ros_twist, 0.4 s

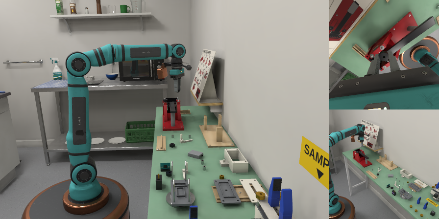R 567 297 201, 1 0 -100, -29 -96 0, 25. Camera 761 -1204 490, -17 95 -26, 98 17 -3

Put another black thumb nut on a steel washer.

twist: {linear: {x: 0.003, y: 0.010, z: -0.048}, angular: {x: 0.00, y: 0.00, z: 1.01}}
gripper: {position: 0.000}
